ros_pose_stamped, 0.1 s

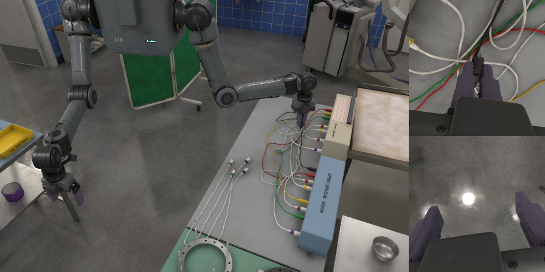R 585 -149 101, 0 0 -100, 0 -100 0, 94. L -28 696 75, 14 3 -99, 23 -97 0, 11. Base. Camera 1197 501 996, -75 -16 -65, -19 98 -3
right_pose: {position: {x: 0.5849, y: -0.1488, z: 0.1007}, orientation: {x: -1.000, y: 0.000, z: 0.000, w: 0.000}}
right_gripper: {position: 0.0940}
left_pose: {position: {x: -0.0283, y: 0.6962, z: 0.0750}, orientation: {x: -0.991, y: -0.114, z: -0.071, w: 0.007}}
left_gripper: {position: 0.0113}
base: {forward: 0.0000, left: 0.0000, turn_left: 0.000}

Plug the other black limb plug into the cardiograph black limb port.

right_pose: {position: {x: 0.5848, y: -0.1486, z: 0.1006}, orientation: {x: -1.000, y: 0.000, z: 0.000, w: 0.000}}
left_pose: {position: {x: -0.0404, y: 0.7076, z: 0.0754}, orientation: {x: -0.979, y: -0.191, z: -0.069, w: 0.013}}
left_gripper: {position: 0.0003}
base: {forward: 0.0000, left: -0.0002, turn_left: 0.000}
